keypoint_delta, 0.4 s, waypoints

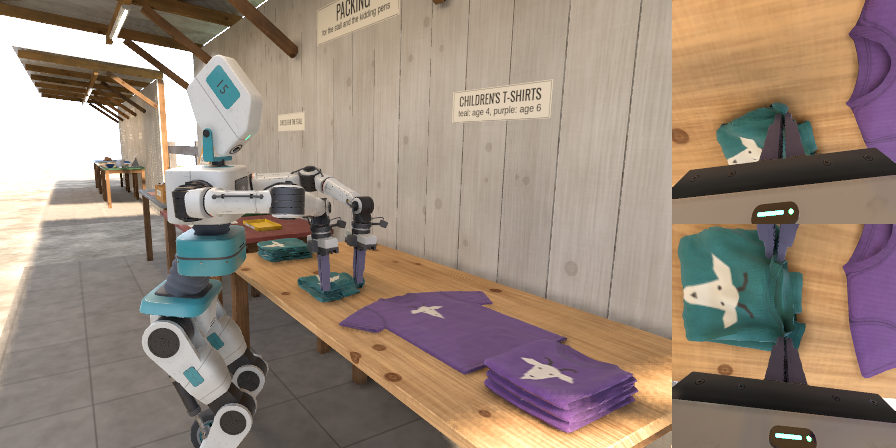R -35 463 1436, 7 100 -2, 50 -5 -87, 3. L 75 469 1537, -6 100 1, 49 4 -87, 5. Base. Camera 506, 0 18 98, 100 0 0

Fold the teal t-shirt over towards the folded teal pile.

R487459516497500509501500501 L488461520505498483500501491 B500500500
